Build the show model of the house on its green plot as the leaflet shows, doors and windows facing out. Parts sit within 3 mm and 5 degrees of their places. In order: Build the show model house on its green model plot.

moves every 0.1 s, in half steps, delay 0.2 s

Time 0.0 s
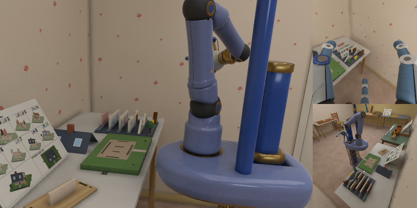C514 R558520556456529585587537533142t500418647i571541647m429541647e533471450

hold
B500498500
B499494500
B499488499
B498482499
B497476498
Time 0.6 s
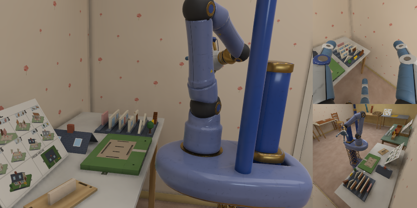C514 R559520559456529585587537532142t500418647i571541647m429541647e534471453

B497470498
B497465498
B496460497
B495457497
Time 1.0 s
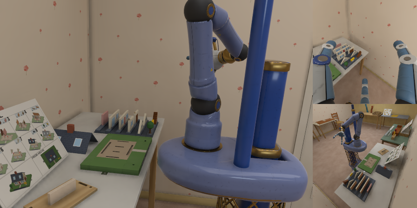C514 R561520572456529585587537532142t500418647i571541647m429541647e536471466

B495453497
B495450497
B495448497
B494447497
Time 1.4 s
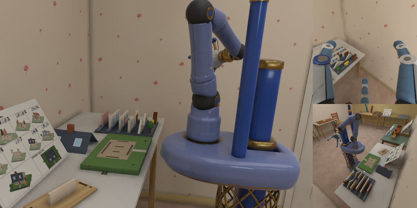C514 R566520591457529586587537531142t500418647i571541647m429541647e540471486

B494447496
B495447496
B495448497
B495449497
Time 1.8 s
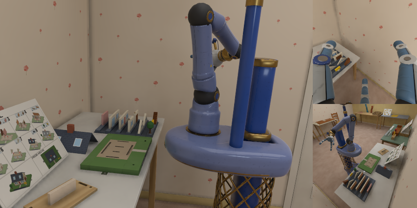C514 R572520614458529586588537530142t500418647i571541647m429541647e544471509

B495451497
B495455497
B495459497
B496463498
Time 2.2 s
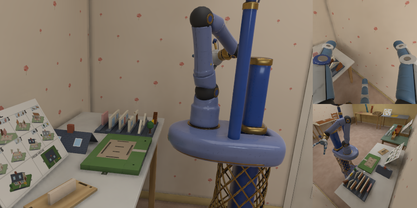C514 R577521635459529586588537529142t500418647i571541647m429541647e549471530

B497468498
B497473498
B498479498
B499485499
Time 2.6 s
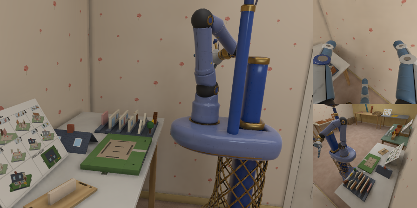C514 R581521649459529587588537529142t500418647i571541647m429541647e552471544

B499491500
hold
hold
hold
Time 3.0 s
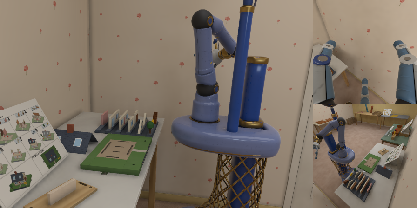C514 R583521654460529587588537529142t500418647i571541647m429541647e553471549

hold
hold
hold
hold
R496504501498498493500t500501500i499500500m501500500
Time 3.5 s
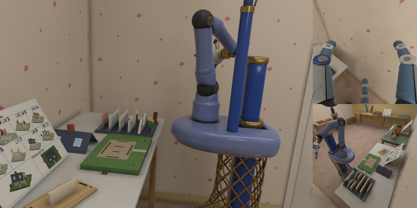C514 R582520654460529587588537529142t500418647i571541647m429541647e553471549

R490508499495496486500t500507500i494497500m506497500
R484512500495494480500t500512500i490494500m510494500
R480516499492494475500t500511500i490494500m510494500
R477520500491492471500t500509499i491495499m509495499
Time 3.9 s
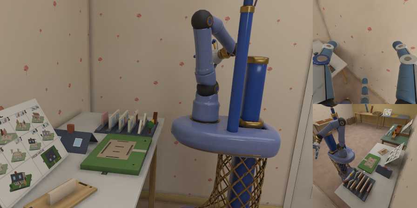C514 R580522653460535585590530530134t500425647i565538647m435538647e552471547

R473522499490488466500t500506500i491495500m509495500
R473524499490486466500t500505500i491494500m509494500
R471524499490484466500t500505500i490494500m510494500e483506496
R471524501490484466500t500507500i490494500m510494500
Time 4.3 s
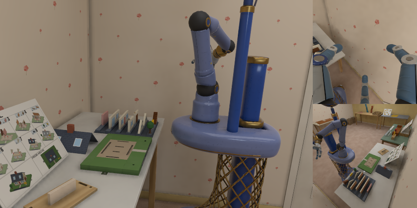C514 R575528653464550579593510536110t500435647i554531647m446531647e548473544

R471524501490484468500t500508500i490494500m510494500
R471524499490482468500t500508500i490494500m510494500
R471524499491480469500t500508500i490494500m510494500
R471526501491480469500t500508500i490494500m510494500
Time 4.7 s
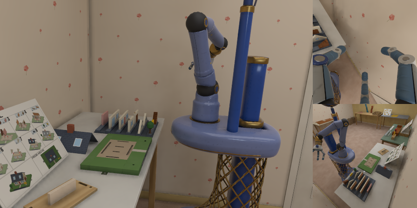C514 R569533653469564570588491548087t500443647i542524647m458524647e546474543

R471526501491480471500t500509500i495498500m505498500e493502504
R469526500493478471500t500510500i495497500m505497500e492500506
R469526498493476471500t500512500e497500505
R469526498492476473500t500503500i495497499m505497499e500498506
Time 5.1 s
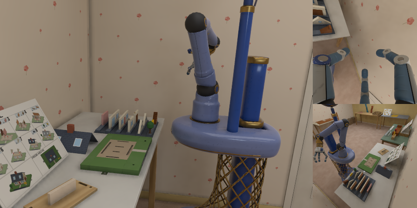C514 R563539653474574562575475561067t500454647i534520647m466520647e544475543

R469528498492474473500t500513497i481489494m519489494e502498509
R469528500492474473500t500504500i499500500m501500500
R469528500494474476500t500510498i492496498m508496498
R469528498494472476500t500498501i509505502m491505502
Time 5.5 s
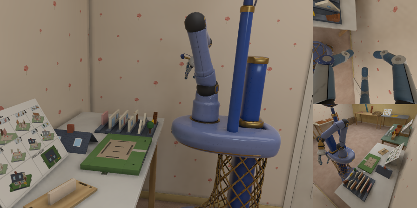C514 R556546653480583553555465576041t500466645i522513644m478513644e545474545

R469528498494472476500
R467528500493472478500
R467528500495472478500
R467530500495470478500e501496519
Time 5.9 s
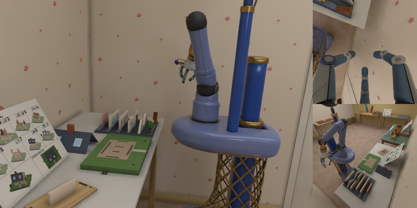C514 R549552652486588545532461587053t500464646i530517646m470517646e546472548

R468530498495470478500e501494521
R468530498497470481500e505492522
R467528500497468481500e507492522
R467530500497468481500
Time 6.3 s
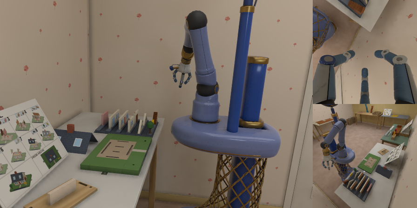C514 R542559652491592539505461592055t500464646i531518646m469518646e547471552

R465530499499468481500
R466530497499468481500
R468530498499468481500
R467532500500468484500
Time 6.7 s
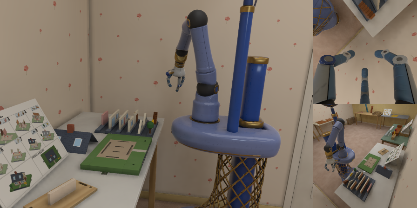C514 R535566652496593536476464590055t500464646i531518646m469518646e548470558

R465532499500466484500e494498530
R466532497500466484500
R466532497502466484500
R467532500504468485500
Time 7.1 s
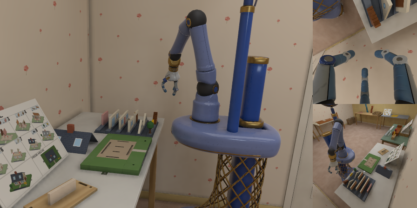C514 R528573652500594535450470581055t500464646i531518646m469518646e547469565

R467532500504468483500
R466534497504466483500
R466534497504466485500
R468534498504468485500
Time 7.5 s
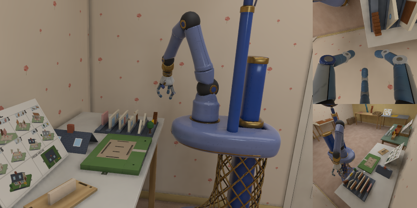C514 R520581652504592538428476565055t500464646i531518646m469518646e539472567

R468534498506468483500
R466536497506468483500
R466536497506468483500
R468538498508468484500
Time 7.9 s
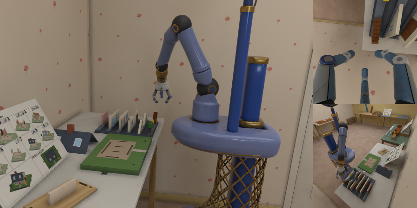C514 R513589651506590543412485544055t500464646i531518646m469518646e529477568

R470538496508468484500
R472538497508472484500
R475538500510476486500
R482538499506482491500
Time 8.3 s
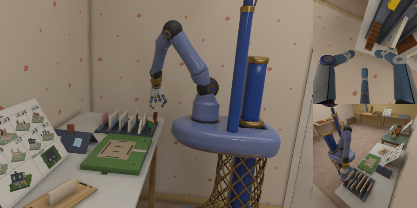C514 R506597651507586550403496522055t500464646i531518646m469518646e518484566

R488534497503490495500
R496520499
R498506500500498500500
hold
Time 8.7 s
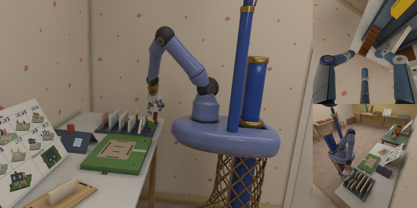C514 R503604651507584554401500513055t500464646i531518646m469518646e511490565

hold
hold
R501510504
R502522509502500500500
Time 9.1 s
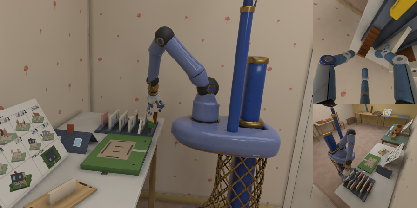C514 R503604651507584554401500513055t500464646i531518646m469518646e512490565

R500534506
R500538500e472530505
R500536498e471532499
R500532500e474532497
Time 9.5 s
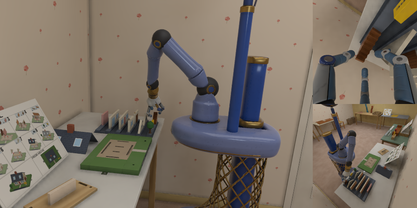C514 R503611652507584554401500513055t500464646i531518646m469518646e507495567

R502526500e480528499
R502520500e484522498
R500512500
hold
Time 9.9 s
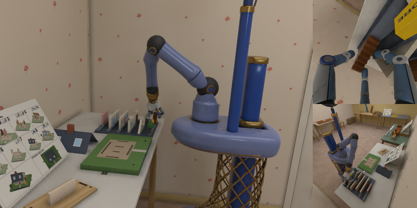C514 R504617652507584554401500513055t500464646i531518646m469518646e502501566

hold
R500500500
hold
hold
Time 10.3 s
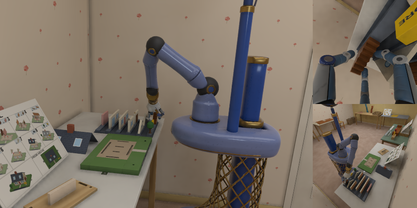C514 R503618652507584554401500513055t500464646i531518646m469518646e502501567

Rt500505500i496498500m504498500
Rt500511500i491495500m509495500
R500500500t500511500i490495500m510495500
Rt500511500i490495500m510495500
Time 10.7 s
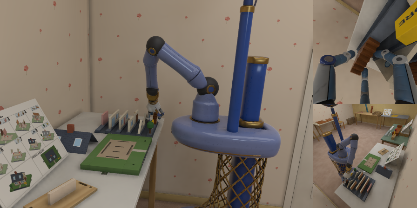C514 R503618652507584554401500513048t500468646i528516646m472516646e502501567

Rt500501500i499499500m501499500
Rt500507497i492495496m508494496
Rt500515493i485489491m515489491
Rt500519491i480487488m520487488
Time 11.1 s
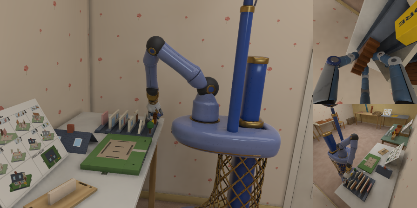C514 R503618652507584554401500513034t500474647i521513646m479513646e502501567

R500498500t500519491i486488491m515488491
Rt500522490i491488495m509487494
R500488500i496488497m503487497
R500472500t500521491i497487497m502486497
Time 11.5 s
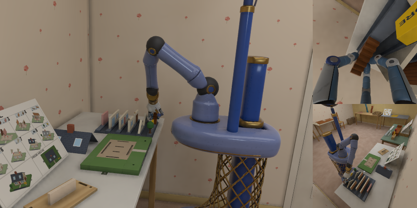C514 R504618652507584554401500513020t500475646i509511641m491511641e502501567

R498452491500498500500i497486496m502485496
R493432480500494500500
R488426460500486500500t500522490i499485496m502485496
R480434435500476498500
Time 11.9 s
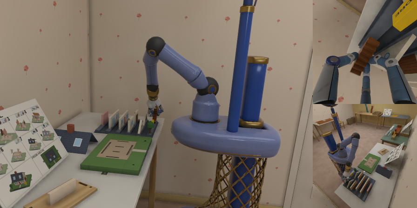C514 R503607650505584554401499510020t500474647i509510642m490510642e504501555

R472450416500470498500i501485496m500484496
R467468403500466498500
R464482398500464498500e571480423
R465490396500464500500t500523489i502485497m498484496e571484434
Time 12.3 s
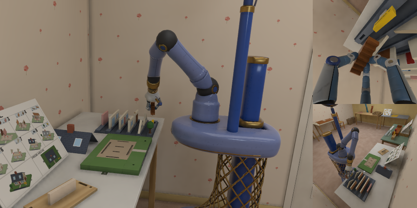C514 R497596633494584554401500489020t500474647i509510642m490510642e518493537

R465498396500464500500
R467502396500464498500i503484497m497484497
R466506398500464498500
R465510396500462500500
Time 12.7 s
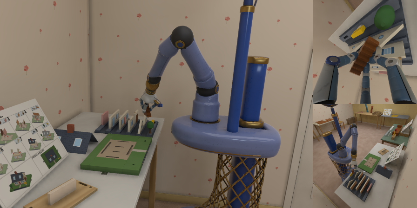C514 R488595610480584551407501463020t500473647i510509642m490510642e533490524

R464512398498462500500
R466512398498464500500
R464514398500464500500
R464516398500464500500t500525488i503485497
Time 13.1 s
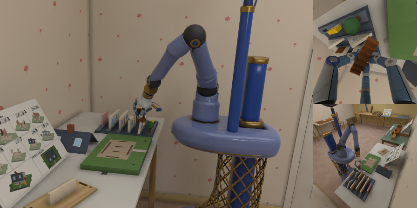C514 R480598587468584544421502439020t500473647i510509642m490509642e543489519

R464514398498462500500
R464514398498462500500
R464514400498464500500
R464514398498462500500
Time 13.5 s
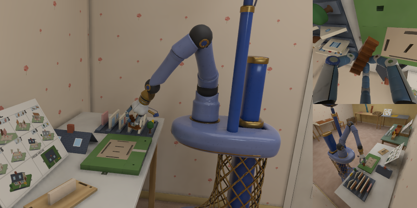C514 R472601565457584534440502420020t500473647i510509642m490509642e548489517

R465514396500462502500
R464514398500462502500
R465512402498464500500
R467512411498468500500
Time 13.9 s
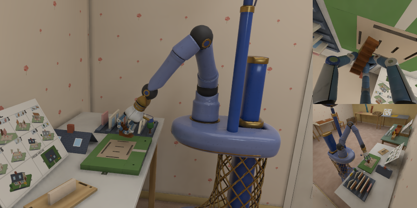C514 R464605542449583522465503406020t500473647i510509642m490509642e547490516

R473514429498474500500
R482516456498484500500
R489514479498492501500
hold
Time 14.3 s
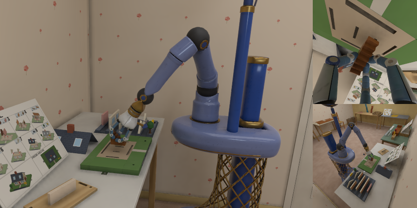C514 R459608526447584512483503402020t500473647i510509642m490509642e543492515

R499500498500498500500
hold
hold
hold
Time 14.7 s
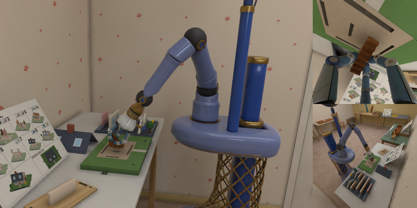C514 R458609525447584511485503401020t500473647i510509642m490509642e542492516

hold
R498506501498502500500
R494512500497502497500
R496514499
R500512500
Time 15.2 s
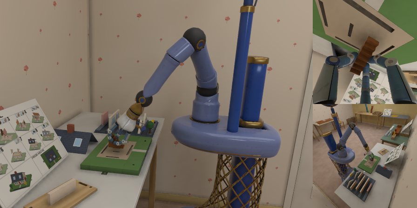C514 R457611525447584510484502401020t500473647i510509642m490509642e539493517

R500510498
R500508500
R500508500
R500510500
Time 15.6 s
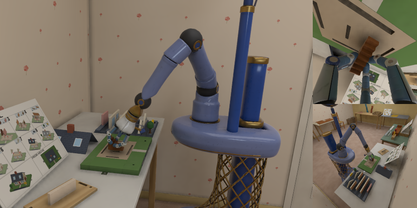C514 R457613525448585510484501401020t500473647i510509642m490509642e537494517

R500510500
R500510500
R500506500
R500504500
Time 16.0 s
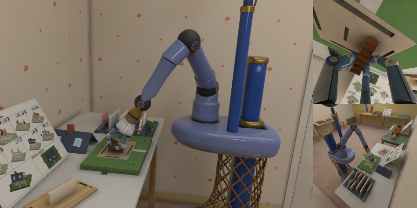C514 R457616525448585510484501401020t500473647i510509642m490509642e535494518

hold
hold
R500500502t500519491i501492498m500492498e503504495
Rt500507498i501497500m500497500e505502495
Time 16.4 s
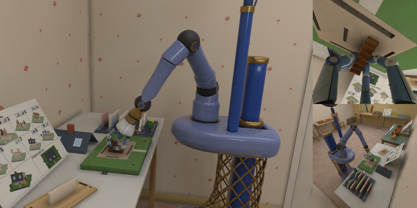C514 R457616525448585510484502401020t500473647i510509642m490509642e535495517

Rt500499500i501500500m499500500
R500498500t500498500i501500500m498500500
Rt500498500i502500500m497500500
R500500500t500498499i503501500m497501500
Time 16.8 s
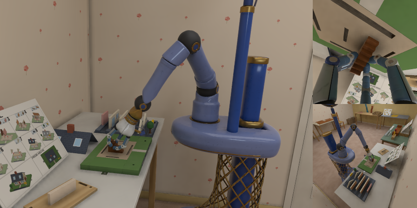C514 R457616525448585510484501401023t500471647i510510642m490511643e536495517

Rt500495499i509504501m491504501
Rt500491500i517507503m485506503
Rt500494500m485506503
R500490500t500503501i507502503m493502503
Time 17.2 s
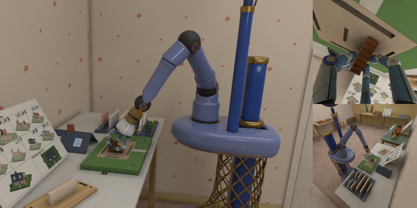C514 R457616525448585510484501401037t500466646i518513643m482514644e536495517

R500474500t500507500i502499502
R501452504500502500500t500506500m500499501
R497430512500504502500i500499500
R491418527498510501500e549468509
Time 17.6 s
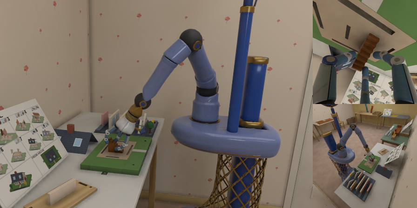C514 R457610525448585510483501401045t500469647i526515647m474516646e540492517

R486414546498518501500e543474509
R479424565495524503500e526480513
R472440584495532505500e507488514
R470460593493536504500e486496513
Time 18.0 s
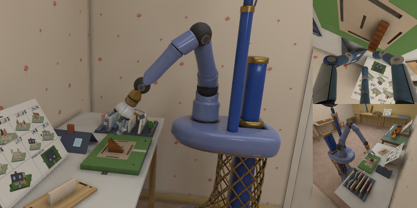C514 R454592535448584514472498404045t500469647i526515646m474516646e548485521

R469474597493536502500
R468484599493536502500
R466494599493538502500
R468500599494538500500
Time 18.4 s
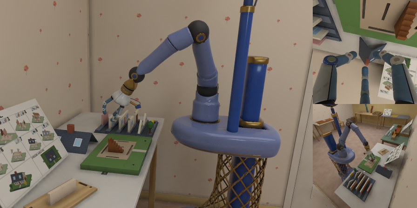C514 R448586556451584522448492415045t500469647i526515646m474516646e542485525

R468504599494538500500
R469508597494538499500
R469512597494538499500
R469512595494536499500
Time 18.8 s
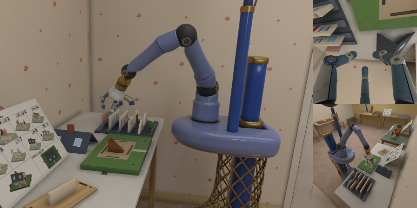C514 R441587578459586531425488435045t500469647i526515646m474516646e529490527

R469514595495536497500
R470514593497538495500
R470516591499538496500
R470516591499536496500
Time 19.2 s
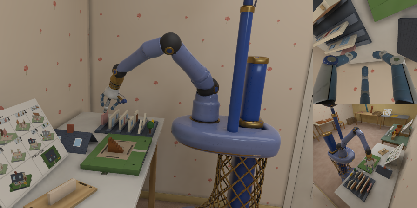C514 R434590601474588539408489462045t500469647i526515646m474516646e513501532

R470516591501536494500
R469518589501536494500
R469520587502536492500
R472522586504534493500
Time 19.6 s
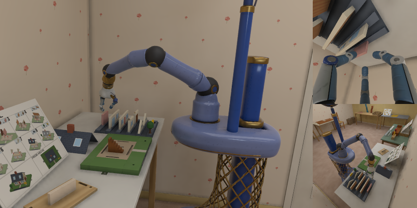C514 R428594621490589544401494489045t500469647i526515646m474516646e498517542

R474524576506530493500
R481528557505524495500
R489532536503516497500
R493526519
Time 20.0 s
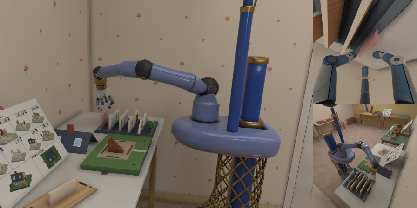C514 R424599635504588548400500509045t500469647i526515646m474516646e488533559

R497512505
hold
hold
hold
